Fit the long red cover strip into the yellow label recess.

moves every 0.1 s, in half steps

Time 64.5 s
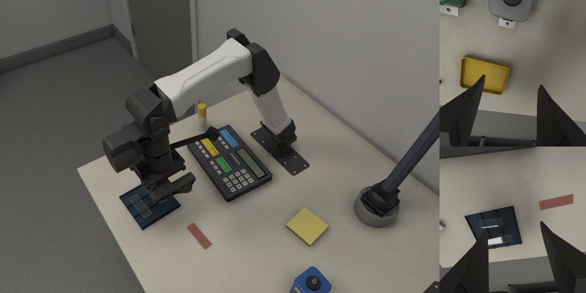C549 R477674377502600500558499418075 L563674256500600501558501419075

R500500500500500500461
R503502497500510500500
R506508490500526500500
R512512482500540500500
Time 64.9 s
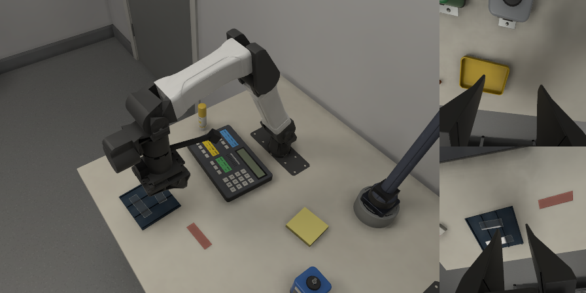C549 R477675375502600500551499414036 L563674256500600501558501419075

R516514475500546500500
R519514470500548500500
R521514468500548500500
R519516468499550502500
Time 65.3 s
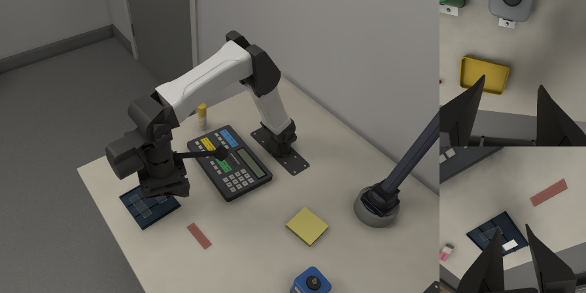C549 R480678371502600500525500403036 L563674256500600501558501419075

R519516468499550502500
R517514471499550502500
R517512469499548502500
R517514469499550502500
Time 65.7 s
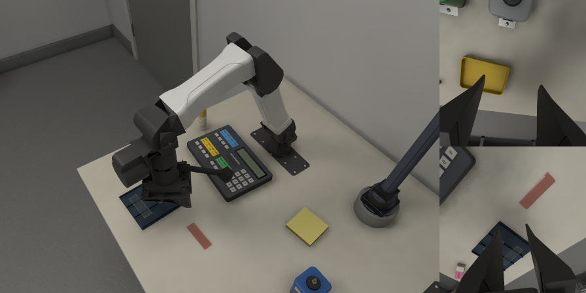C549 R483681366502600500496500400036 L563674256500600501558501419075

R517514469499550502500
R515516471499550502500
R516516473500550502500
R516518473500550502500
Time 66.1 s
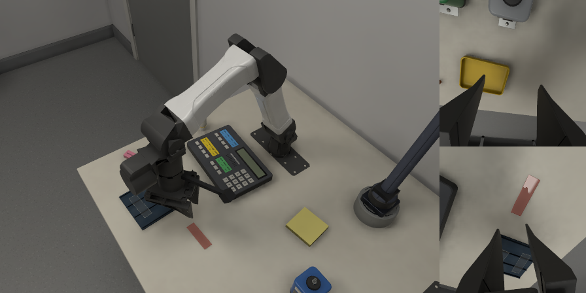C549 R485684361501600500468501405036 L563674256500600501558501419075

R516518473499550502500
R514518474499550504500
R514518474499548504500
R512516476499548502500
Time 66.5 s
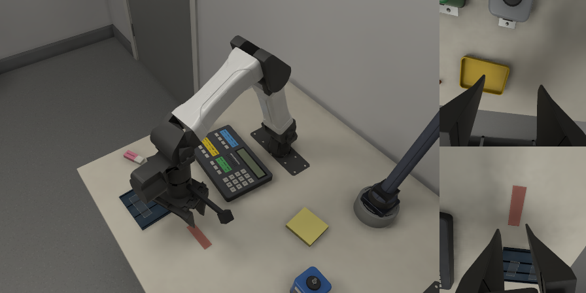C549 R488688357501600500442500418036 L563674256500600501558501419075

R510514481499548502500
R507508486500544502500
R506504490500534502500
R504500493499522502500
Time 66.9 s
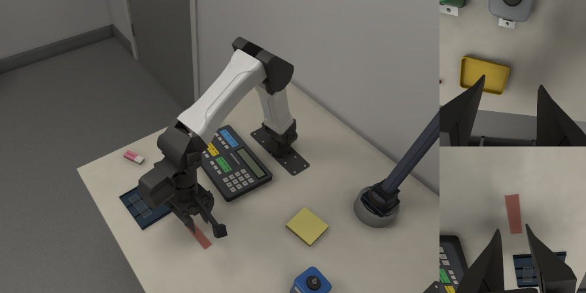C549 R489691355501600501425501434036 L563674256500600501558501419075

hold
hold
R498500500499502502500
R492520510498506500500
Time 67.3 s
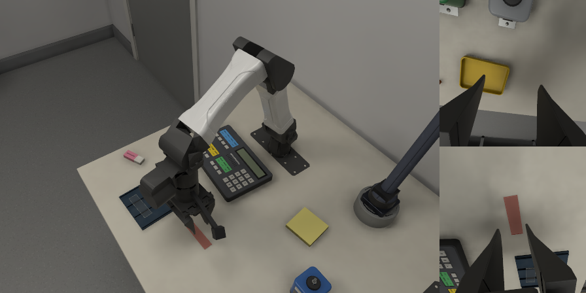C549 R489691355501600500423501437036 L563674256500600501558501419075

R487542520497510497500
R485552520497510497500
R484552517497510497500
R492546510
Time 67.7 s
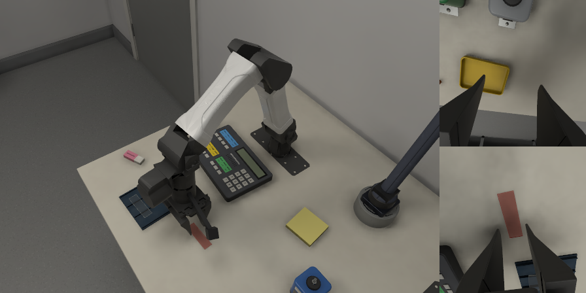C549 R486698357501600498420499441036 L563674256500600501558501419075

R500542508
R503534505
R503526503
hold
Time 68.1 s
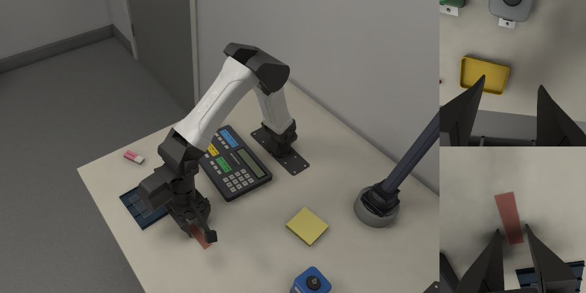C549 R486701358501600498419500441036 L563674256500600501558501419075

R503516503
hold
hold
R503516503501500498484
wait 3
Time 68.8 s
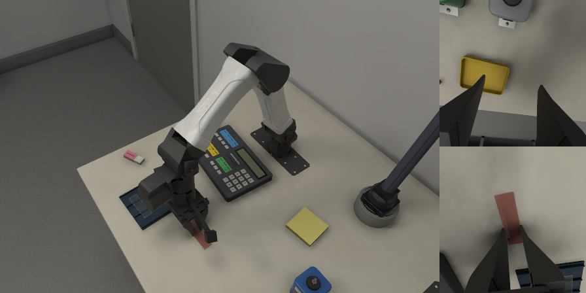C549 R486701358501600498419500441021 L563674256500600501558501419075

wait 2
R497486505500502500500
R493456512499502504500
R492422527500502506500
R491400544501502510500
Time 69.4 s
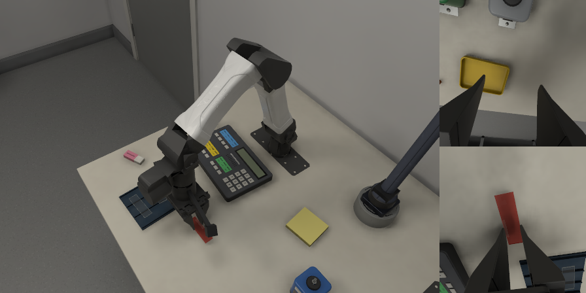C549 R486696361502600500419501442021 L563674256500600501558501419075

R495412569501504512500
R502446595501504512500
R507478616502504510500
R514498627506504507500
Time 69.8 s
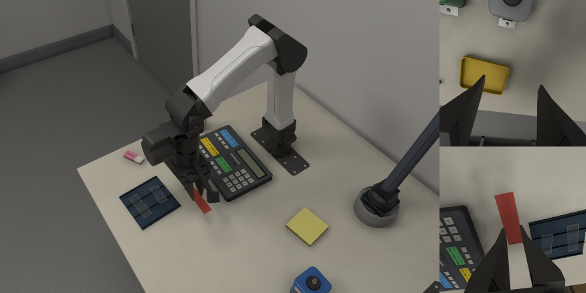C549 R486687377495600501417496444021 L563674256500600501558501419075

R514502627506504507500
R511500625506504509500
R509498624504504509500
R509498626504504509500
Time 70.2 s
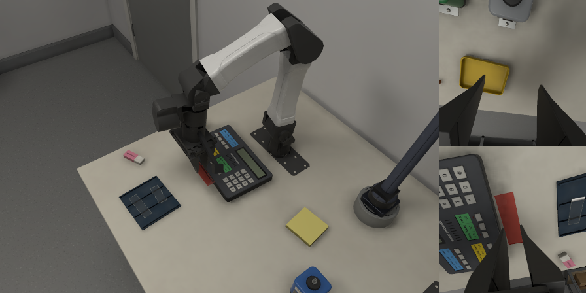C549 R487687397491600504416495446021 L563674256500600501558501419075

R511502625504502509500
R512508619504502509500
R510516605506504509500
R509522584506504509500
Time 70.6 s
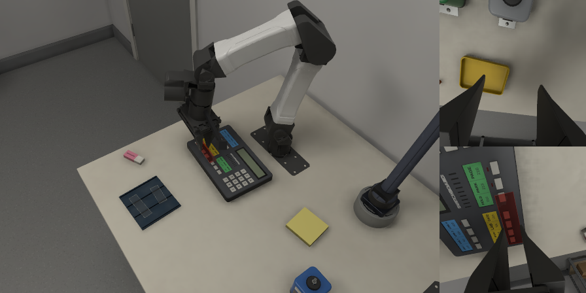C549 R489688416486599507415492448021 L563674256500600501558501419075

R508520562
R507516542503502505500
R504510524
hold
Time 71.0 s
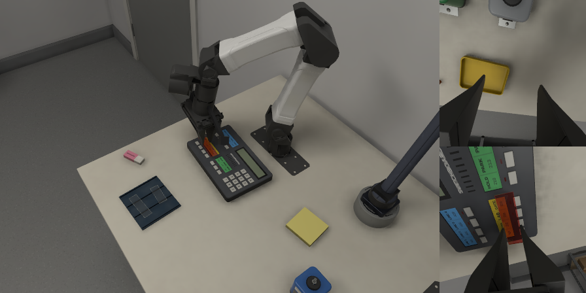C549 R489691423484598509414491449021 L563674256500600501558501419075

R501502506
hold
R501502506
R500510516502500500500
R501520527504500499500
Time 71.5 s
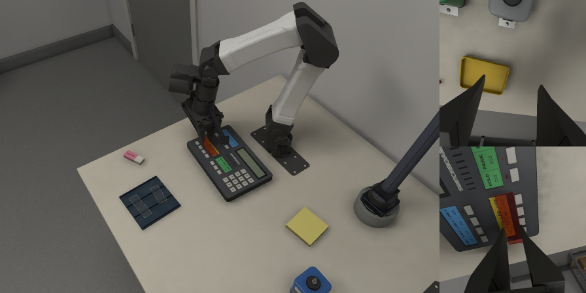C549 R489691424484598509414491449021 L563674256500600501558501419075

R502526524
R506526515
R508518508
R512508507
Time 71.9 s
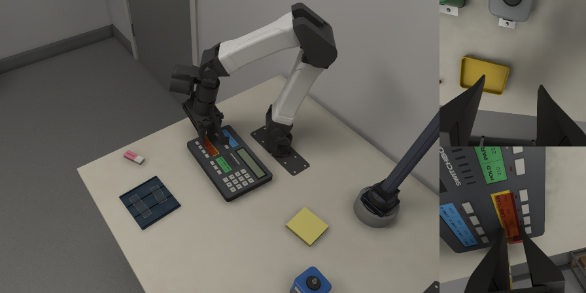C549 R490694427484598510414491449021 L563674256500600501558501419075

R514504505
R513502503503500495500
R508500498505500495500
R505498495505500495500
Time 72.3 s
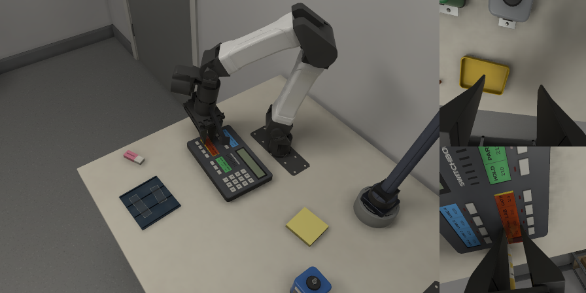C549 R491694427485598511414493450021 L563674256500600501558501419075

R504498493
R504498493504500493500
R503502495504500491500
R503506495502500491500
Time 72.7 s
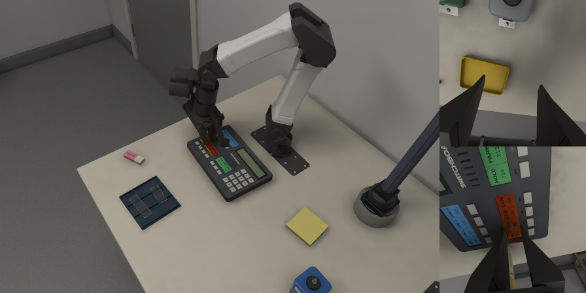C549 R491695426488598514414496449021 L563674256500600501558501419075

R502512500498500492500
R502512501
R502510501495500495500
hold
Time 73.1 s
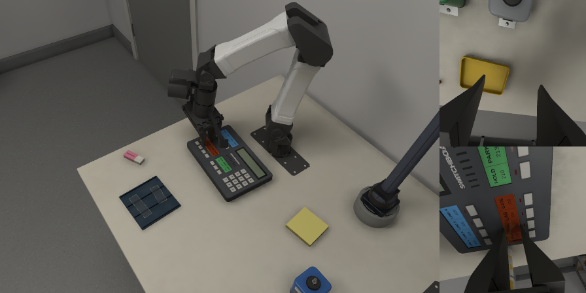C549 R491695426489599513414497450021 L563674256500600501558501419075

R502510500497500497500
hold
R502510500499500496506
hold
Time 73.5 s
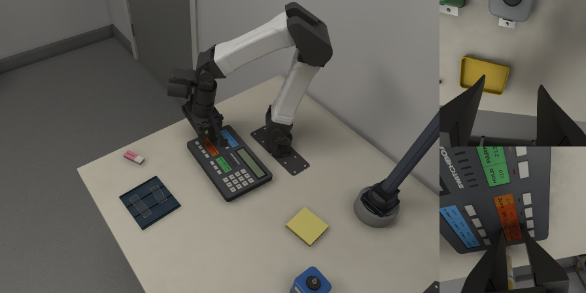C549 R490695426489599512414497450027 L563674256500600501558501419075

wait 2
R504508499
R502500501496502493500
R501490504491502490500
R499486504489502488500
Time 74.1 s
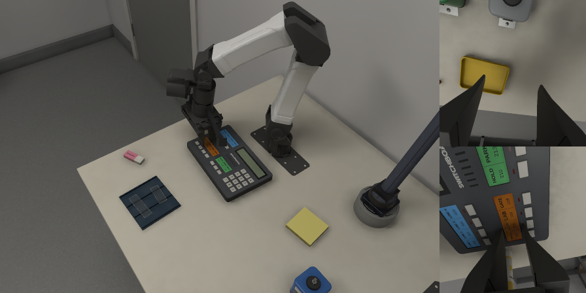C549 R490695427492599511413498451027 L563674256500600501558501419075

R495486505487500491500
R495490503490500494500
hold
R496496501
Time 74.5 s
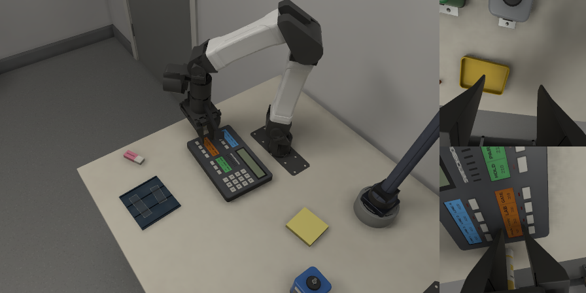C549 R490694427496600505413499451027 L563674256500600501558501419075

hold
R498498499500500500473
R502502493
R505506488500498502500
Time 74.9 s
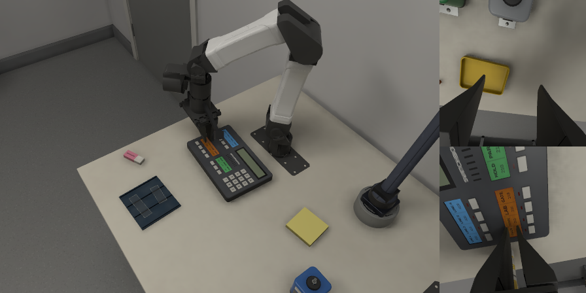C549 R490693427496600506413499451001 L563674256500600501558501419075

R509510485
R509514487
R510524491499500496500
R511534495
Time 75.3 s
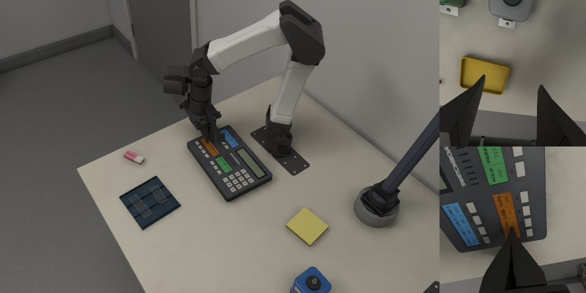C549 R490694426493600506413497450000 L563674256500600501558501419075

R515534496498502492500
R523534492
hold
hold
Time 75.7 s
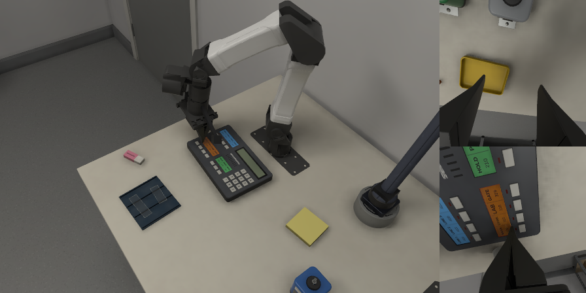C549 R486695427488599509414494450000 L563674256500600501558501419075

hold
R519504495491502480540
R502478501491502482540
R500446494490500484540
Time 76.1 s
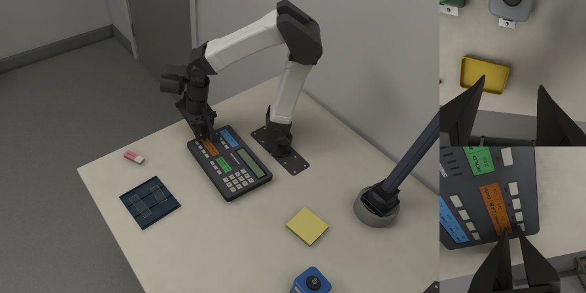C549 R486694427492599508413497451027 L563674256500600501558501419075

R502416483494500493523
R501402479
R503406481499500504500
R504432484
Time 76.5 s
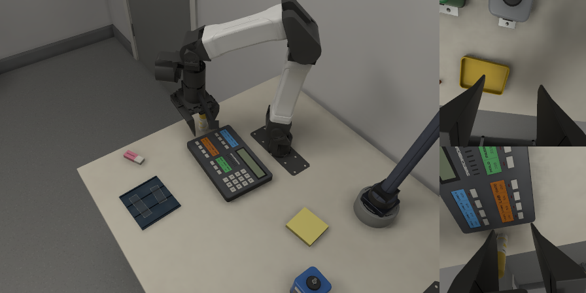C549 R487681425496600506413500451050 L563674256500600501558501419075

hold
R500482494
hold
hold
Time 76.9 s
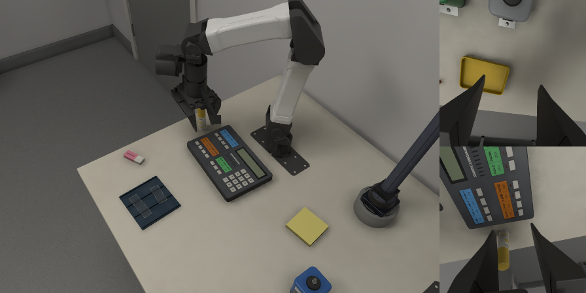C549 R488677424496600506413500450050 L563674256500600501558501419075

R495490497
hold
hold
hold
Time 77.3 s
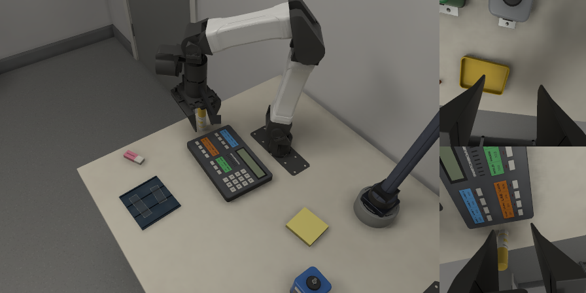C549 R488677424496600506413500450050 L563674256500600501558501419075

hold
hold
hold
hold
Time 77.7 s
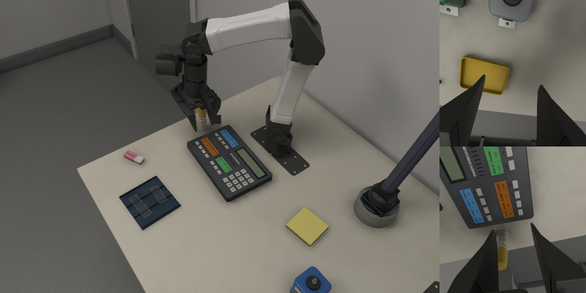C549 R488677424496600506413500450050 L563674256500600501558501419075

hold
hold
hold
R509520494501484506460
R520548491506470507460
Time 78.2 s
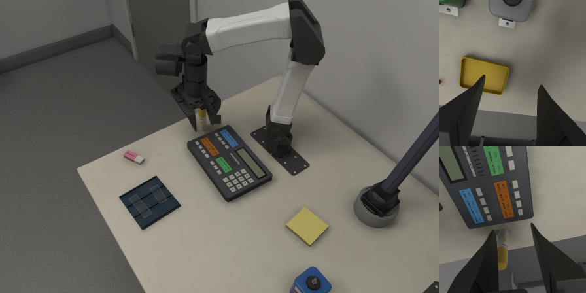C549 R488678424495600506414499449043 L563674256500600501558501419075

R532578488508458506460
R536588487510454506479
R528578489508454506500
R518560491506458507500
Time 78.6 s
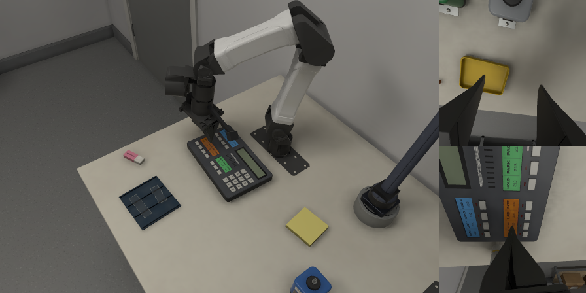C549 R493691422490599508429499429000 L563674256500600501558501419075

R509546496503472503500
R508540498
R506528500501494498500
R506522500503496497500
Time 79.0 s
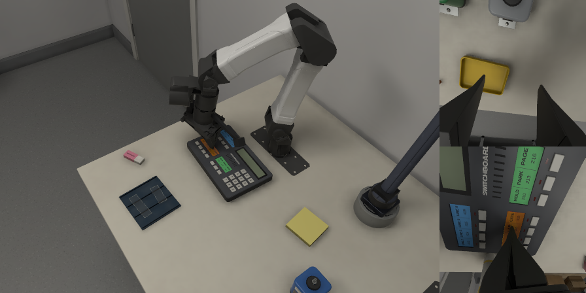C549 R494696421487599508438498422000 L563674256500600501558501419075

hold
hold
R502498500500500500540
R496472499500500502540
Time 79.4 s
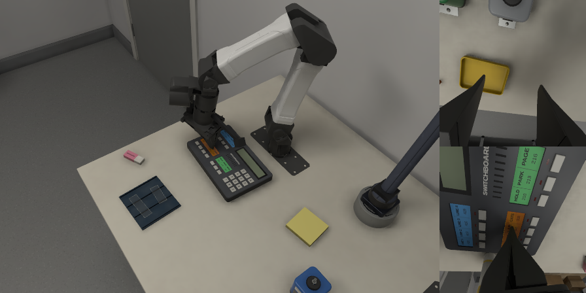C549 R494695421487599508438498421002 L563674256500600501558501419075

R496444501498502500540
R490416502498502500525
R486406502496500501500
R490412502496500499500
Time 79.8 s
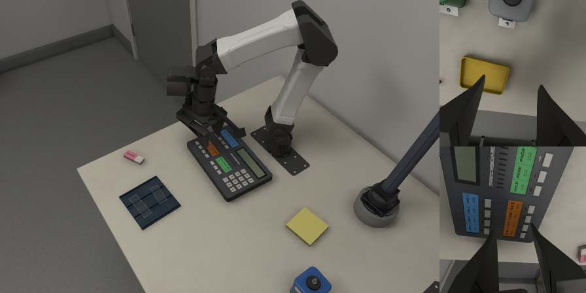C549 R494686421489599508438499422049 L563674256500600501558501419075

R496440501
hold
R500486500
hold
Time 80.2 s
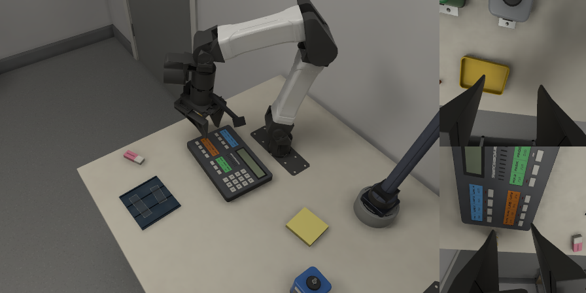C549 R494679422490599507437499422049 L563674256500600501558501419075

hold
hold
hold
hold
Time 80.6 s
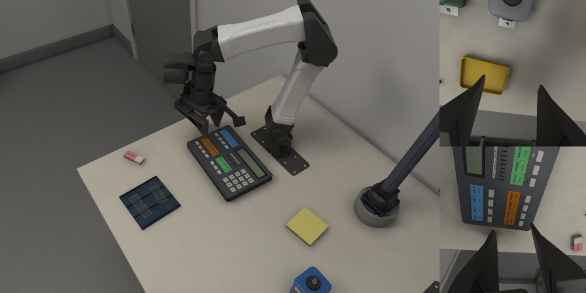C549 R494679422491599507437499422049 L563674256500600501558501419075

hold
hold
hold
hold
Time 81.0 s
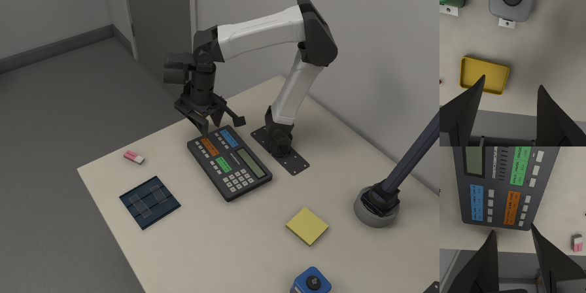C549 R494679422491599507437499422049 L563674256500600501558501419075

done
